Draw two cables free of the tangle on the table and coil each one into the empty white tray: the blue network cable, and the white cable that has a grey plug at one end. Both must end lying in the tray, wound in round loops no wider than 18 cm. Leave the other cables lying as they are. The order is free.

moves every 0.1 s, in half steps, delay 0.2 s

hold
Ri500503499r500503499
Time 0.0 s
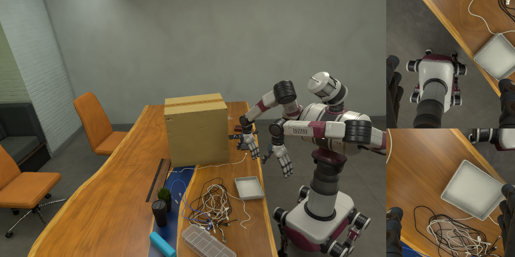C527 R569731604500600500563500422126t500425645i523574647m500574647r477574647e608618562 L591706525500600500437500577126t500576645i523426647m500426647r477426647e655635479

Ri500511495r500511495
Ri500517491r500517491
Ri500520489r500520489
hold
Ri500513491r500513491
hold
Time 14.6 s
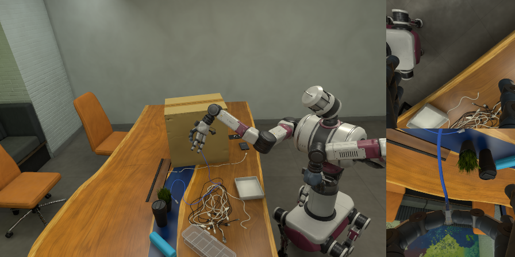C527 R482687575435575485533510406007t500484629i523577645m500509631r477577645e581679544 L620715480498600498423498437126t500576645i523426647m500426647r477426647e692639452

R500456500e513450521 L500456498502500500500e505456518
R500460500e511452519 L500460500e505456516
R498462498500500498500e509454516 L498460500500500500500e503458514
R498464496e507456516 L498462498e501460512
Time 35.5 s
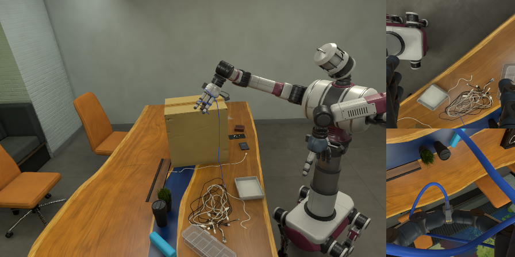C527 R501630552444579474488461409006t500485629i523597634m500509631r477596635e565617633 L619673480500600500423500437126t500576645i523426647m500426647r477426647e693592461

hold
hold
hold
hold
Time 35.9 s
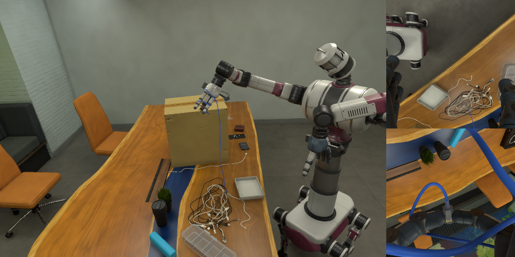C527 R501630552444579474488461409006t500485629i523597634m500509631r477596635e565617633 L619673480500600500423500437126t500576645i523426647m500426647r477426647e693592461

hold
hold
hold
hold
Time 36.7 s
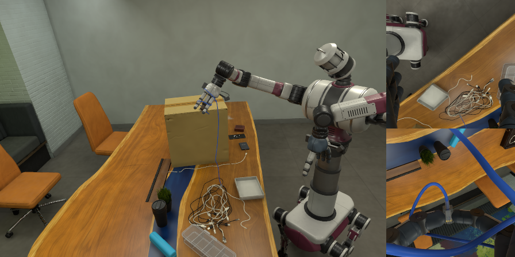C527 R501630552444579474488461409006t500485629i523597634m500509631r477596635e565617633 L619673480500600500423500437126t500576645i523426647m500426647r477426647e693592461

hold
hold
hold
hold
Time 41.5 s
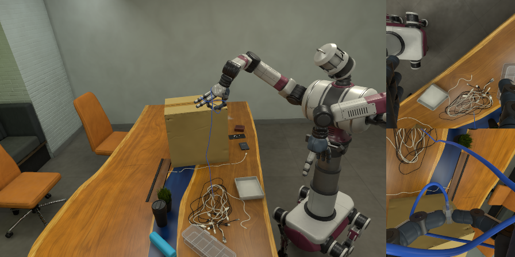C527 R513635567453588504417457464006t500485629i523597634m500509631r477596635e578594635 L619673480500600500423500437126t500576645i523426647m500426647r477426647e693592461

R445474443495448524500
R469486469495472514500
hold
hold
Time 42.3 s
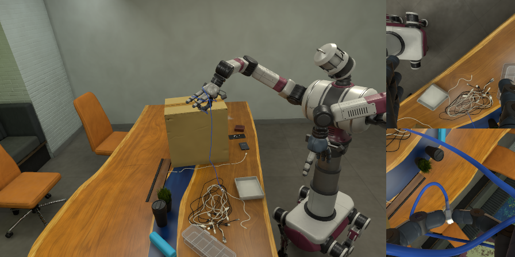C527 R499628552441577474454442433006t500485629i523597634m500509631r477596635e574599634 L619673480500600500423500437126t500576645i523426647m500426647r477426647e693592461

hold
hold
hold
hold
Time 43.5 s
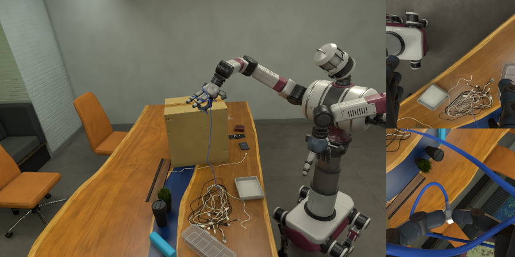C527 R499628552441577474454442433006t500485629i523597634m500509631r477596635e574599634 L619673480500600500423500437126t500576645i523426647m500426647r477426647e693592461

hold
hold
hold
hold
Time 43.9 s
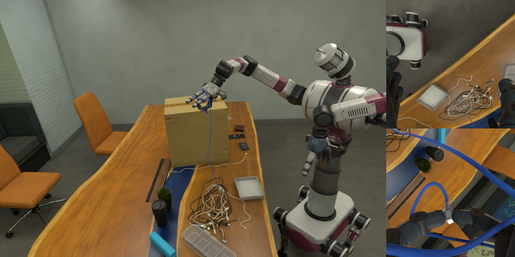C527 R499628552441577474454442433006t500485629i523597634m500509631r477596635e574599634 L619673480500600500423500437126t500576645i523426647m500426647r477426647e693592461

hold
hold
hold
hold
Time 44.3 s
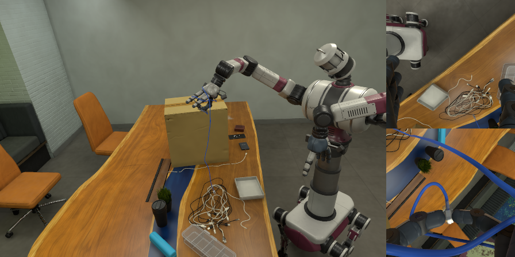C527 R499628552441577474454442433006t500485629i523597634m500509631r477596635e574599634 L619673480500600500423500437126t500576645i523426647m500426647r477426647e693592461

hold
hold
hold
hold
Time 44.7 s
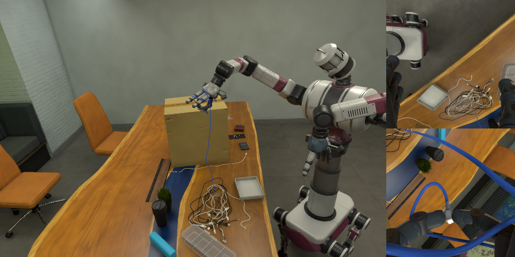C527 R499628552441577474454442433006t500485629i523597634m500509631r477596635e574599634 L619673480500600500423500437126t500576645i523426647m500426647r477426647e693592461

hold
hold
hold
hold
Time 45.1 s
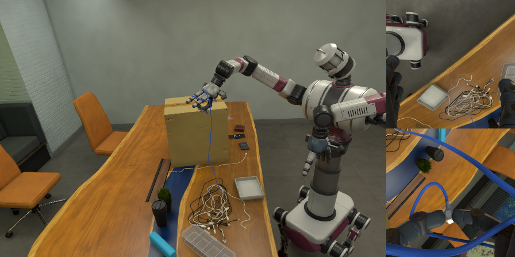C527 R499628552441577474454442433006t500485629i523597634m500509631r477596635e574599634 L619673480500600500423500437126t500576645i523426647m500426647r477426647e693592461

hold
hold
hold
hold
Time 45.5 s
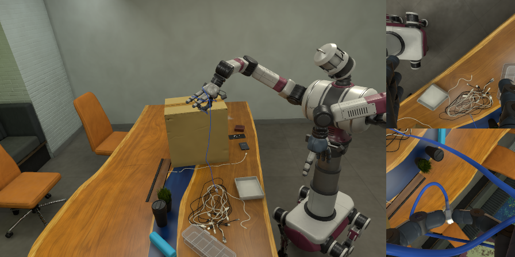C527 R499628552441577474454442433006t500485629i523597634m500509631r477596635e574599634 L619673480500600500423500437126t500576645i523426647m500426647r477426647e693592461

hold
hold
R494496498500500502500
R474480489493500514500
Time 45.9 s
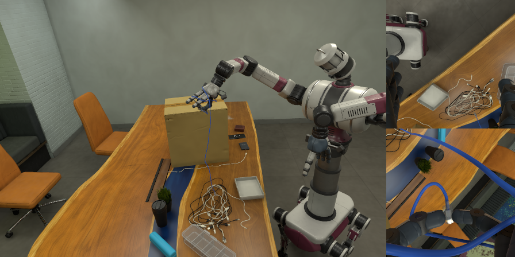C527 R499628552441577474454442433006t500485629i523597634m500509631r477596635e574599634 L619673480500600500423500437126t500576645i523426647m500426647r477426647e693592461

R449460476485500527500
R422434462476502543500
R402410455469502557500
R408390458465502562500
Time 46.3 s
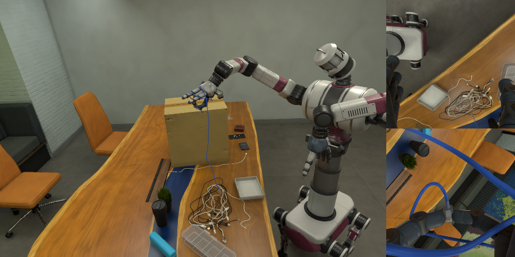C527 R491622548431566469462431438006t500485629i523597634m500509631r477596635e574599633 L619673480500600500423500437126t500576645i523426647m500426647r477426647e693592461

R426372464463502562500
R451352476466502548500
R475336487466502534500
R494332496467502526500
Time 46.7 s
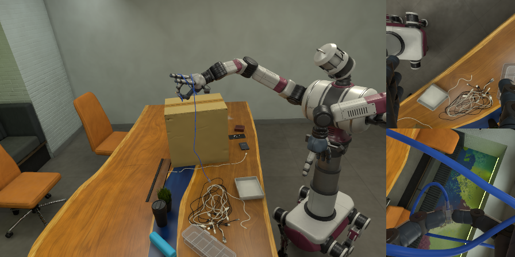C527 R473597540411523460495409458006t500485629i523597634m500509631r477596635e572599626 L619673480500600500423500437126t500576645i523426647m500426647r477426647e693592461

R506346502465502522500e511482472
R510396506448500504500
R508448506431498483500
R502480504417496468500
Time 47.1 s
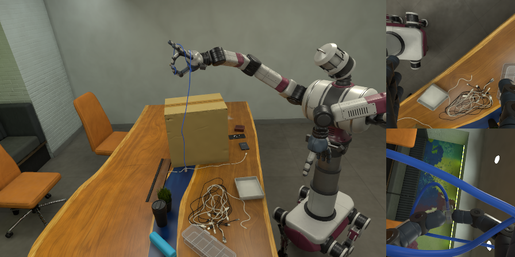C527 R472563539409498458511402482006t500485629i523597634m500509631r477596635e575594618 L619673479500600500423500437126t500576645i523426647m500426647r477426647e693592461

R500494500410494462500
R498500498408494460500
R496504498408494458500
R494520498410496454500e484530497
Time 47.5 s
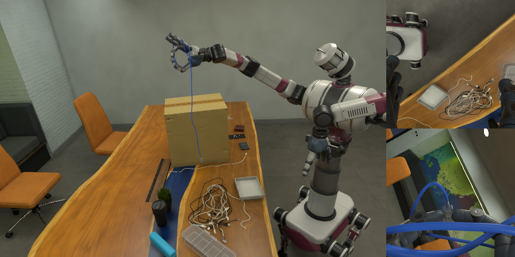C527 R473559540409493459487410543006t500485629i523597634m500509631r477596635e573596618 L619673479500600500423500437126t500576645i523426647m500426647r477426647e693592461

R496536498410498452500
R496544498412498450500
R496546498412498450500
R498546498412498450500
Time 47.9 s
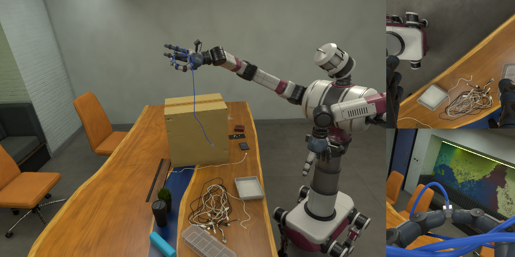C527 R472565539408496460464465586006t500485629i523597634m500509631r477596635e570602618 L619673480500600500423500437126t500576645i523426647m500426647r477426647e693592461

R498542500412498450500
R498536500410500452500e484536505
R498530500410504454500e484536497
R498522498410506454500
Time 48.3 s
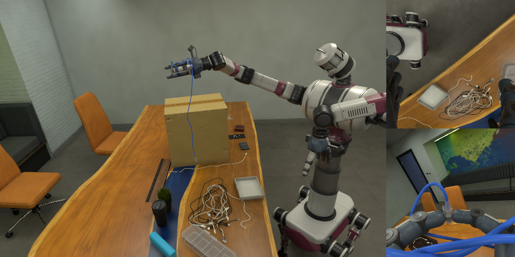C527 R471574539409503459463538585006t500485629i523597634m500509631r477596635e567608620 L619673480500600500423500437126t500576645i523426647m500426647r477426647e693592461

R500514498410506454500
R502508500410506456500
R502502502410506456500
R500498500408504456500
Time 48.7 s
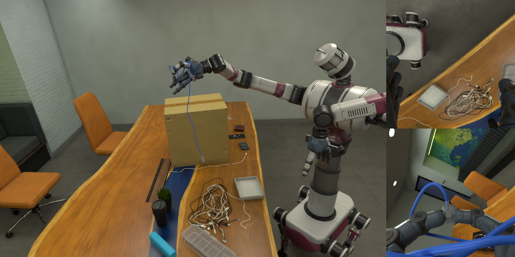C527 R471578539409506459488591540006t500485629i523597634m500509631r477596635e564614619 L619673479500600500423500437126t500576645i523426647m500426647r477426647e693592461

R500494498408504458500e493522486
R500488500408506460500
R498484500408506460500
R500480500406506460500
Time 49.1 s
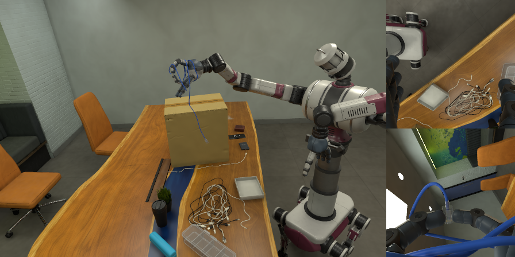C527 R471577539409506458519595474006t500485629i523597634m500509631r477596635e563618617 L619673480500600500423500437126t500576645i523426647m500426647r477426647e693592461

R500482500406506460500
R500482500408504462500
R500482500408502462500
R500482500406502460500e501502488
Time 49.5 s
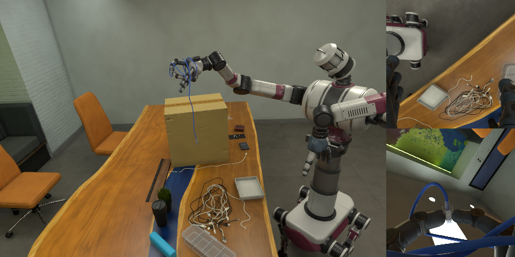C527 R471573539409503459538547420006t500485629i523597634m500509631r477596635e562621613 L619673480500600500423500437126t500576645i523426647m500426647r477426647e693592461

R502484500410502462500e500494494
R502486500427502469500e502496494
R502490500447502478500
R500494500470500489500
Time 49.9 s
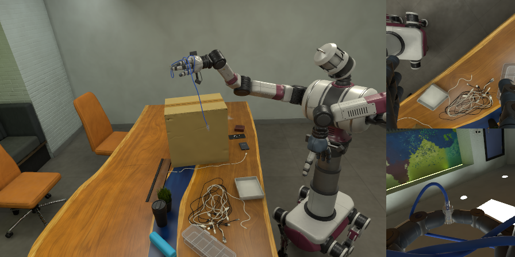C527 R471570539409500459540477411006t500485629i523597634m500509631r477596635e562621610 L619673480500600500423500437126t500576645i523426647m500426647r477426647e693592461

R500498500490500496500
hold
R500500500500500500500
hold
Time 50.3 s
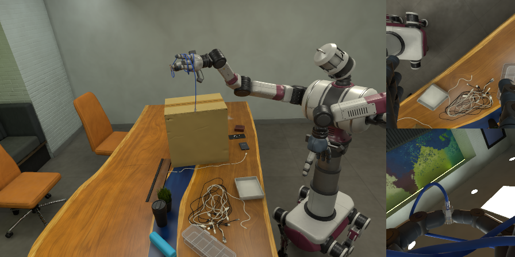C527 R471569539409500459537458417006t500485629i523597634m500509631r477596635e562622609 L619673480500600500423500437126t500576645i523426647m500426647r477426647e693592461

hold
hold
hold
hold
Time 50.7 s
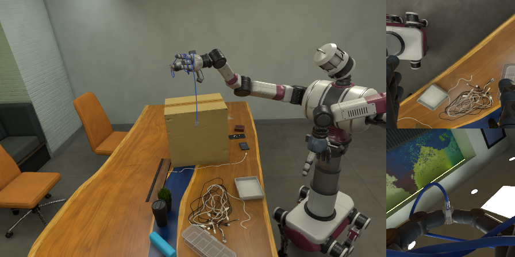C527 R471569539409500459537458417006t500485629i523597634m500509631r477596635e562622609 L619673480500600500423500437126t500576645i523426647m500426647r477426647e693592461

hold
hold
hold
hold
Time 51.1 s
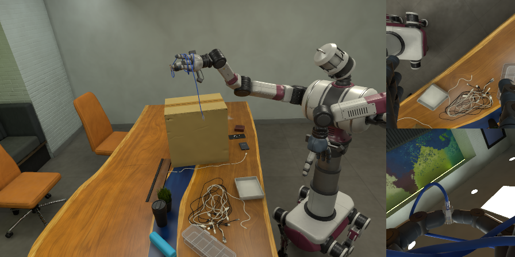C527 R471569539409500459537458417006t500485629i523597634m500509631r477596635e562622609 L619673480500600500423500437126t500576645i523426647m500426647r477426647e693592461

hold
hold
hold
hold
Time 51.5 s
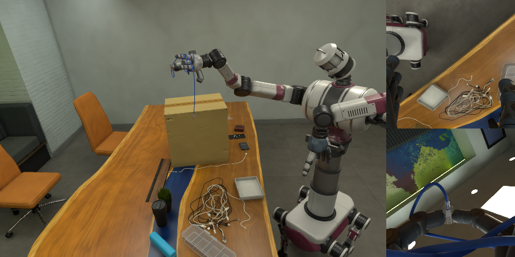C527 R471569539409500459537458417006t500485629i523597634m500509631r477596635e562622609 L619673480500600500423500437126t500576645i523426647m500426647r477426647e693592461

hold
hold
hold
hold
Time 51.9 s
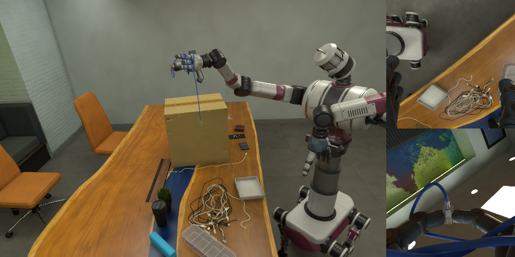C527 R471569539409500459537458417006t500485629i523597634m500509631r477596635e562622609 L619673480500600500423500437126t500576645i523426647m500426647r477426647e693592461

hold
hold
hold
hold
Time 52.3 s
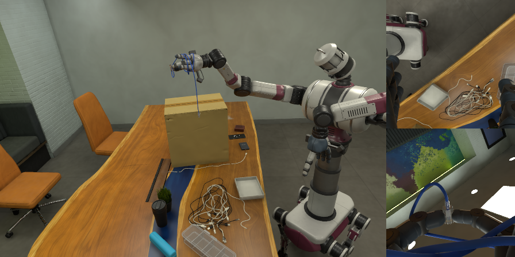C527 R471569539409500459537458417006t500485629i523597634m500509631r477596635e562622609 L619673480500600500423500437126t500576645i523426647m500426647r477426647e693592461

hold
hold
hold
hold
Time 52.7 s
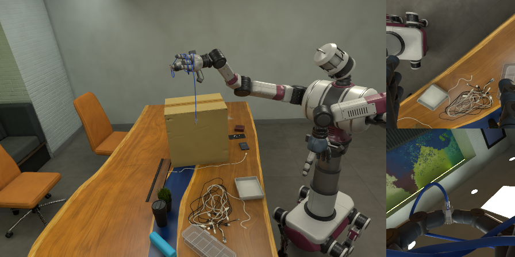C527 R471569539409500459537458417006t500485629i523597634m500509631r477596635e562622609 L619673480500600500423500437126t500576645i523426647m500426647r477426647e693592461

hold
hold
hold
hold
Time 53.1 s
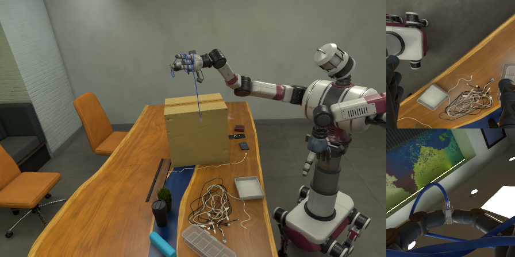C527 R471569539409500459537458417006t500485629i523597634m500509631r477596635e562622609 L619673480500600500423500437126t500576645i523426647m500426647r477426647e693592461

hold
hold
hold
hold
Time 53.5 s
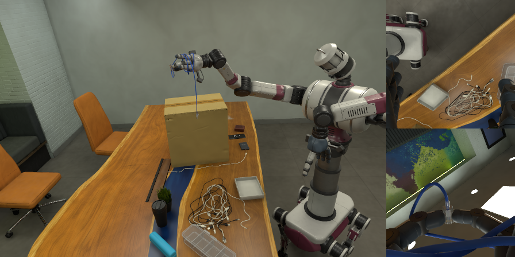C527 R471569539409500459537458417006t500485629i523597634m500509631r477596635e562622609 L619673480500600500423500437126t500576645i523426647m500426647r477426647e693592461

hold
hold
hold
hold
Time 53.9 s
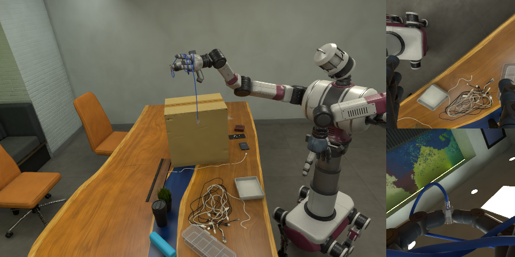C527 R471569539409500459537458417006t500485629i523597634m500509631r477596635e562622609 L619673480500600500423500437126t500576645i523426647m500426647r477426647e693592461

hold
hold
hold
hold
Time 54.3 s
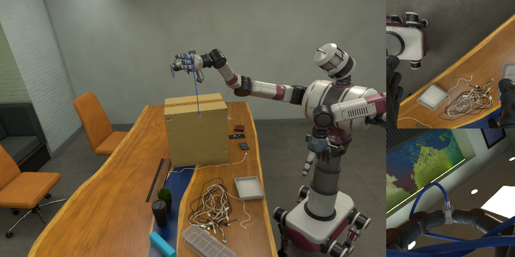C527 R471569539409500459537458417006t500485629i523597634m500509631r477596635e562622609 L619673480500600500423500437126t500576645i523426647m500426647r477426647e693592461

hold
hold
hold
hold
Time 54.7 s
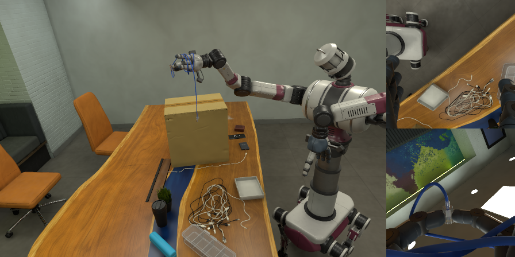C527 R471569539409500459537458417006t500485629i523597634m500509631r477596635e562622609 L619673480500600500423500437126t500576645i523426647m500426647r477426647e693592461

hold
hold
hold
hold
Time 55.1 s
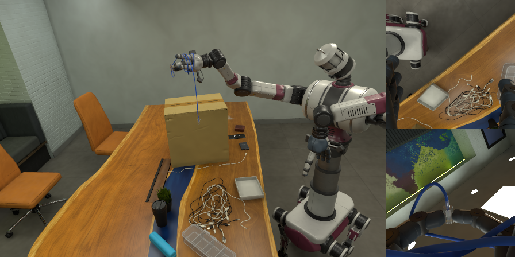C527 R471569539409500459537458417006t500485629i523597634m500509631r477596635e562622609 L619673480500600500423500437126t500576645i523426647m500426647r477426647e693592461

hold
hold
hold
hold
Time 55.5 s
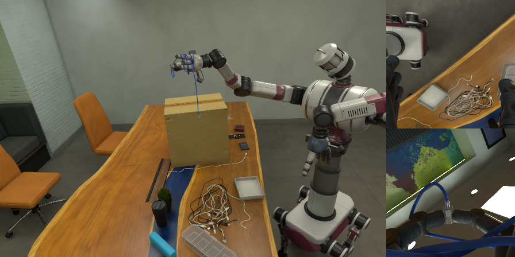C527 R471569539409500459537458417006t500485629i523597634m500509631r477596635e562622609 L619673480500600500423500437126t500576645i523426647m500426647r477426647e693592461

hold
hold
hold
hold
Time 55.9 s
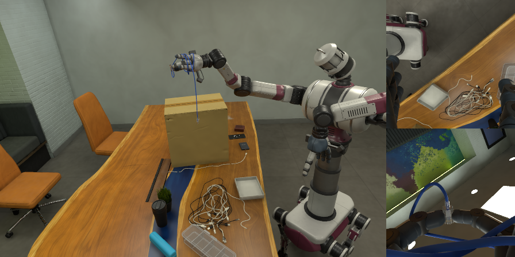C527 R471569539409500459537458417006t500485629i523597634m500509631r477596635e562622609 L619673480500600500423500437126t500576645i523426647m500426647r477426647e693592461

hold
hold
hold
hold
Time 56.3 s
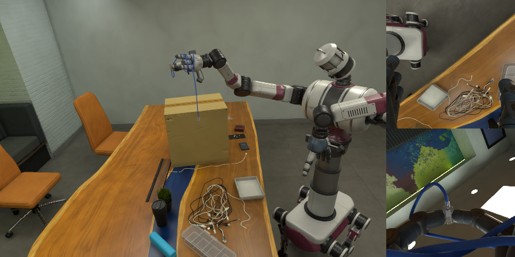C527 R471569539409500459537458417006t500485629i523597634m500509631r477596635e562622609 L619673480500600500423500437126t500576645i523426647m500426647r477426647e693592461

hold
hold
hold
hold
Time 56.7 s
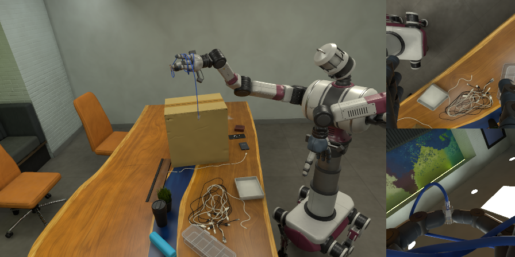C527 R471569539409500459537458417006t500485629i523597634m500509631r477596635e562622609 L619673480500600500423500437126t500576645i523426647m500426647r477426647e693592461

hold
hold
hold
hold
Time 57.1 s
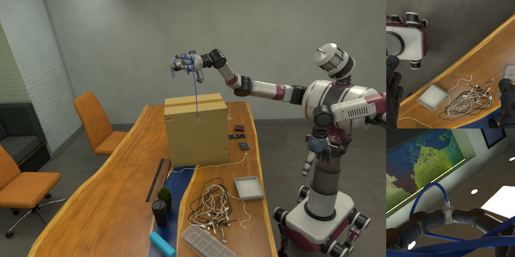C527 R471569539409500459537458417006t500485629i523597634m500509631r477596635e562622609 L619673480500600500423500437126t500576645i523426647m500426647r477426647e693592461

hold
hold
hold
hold
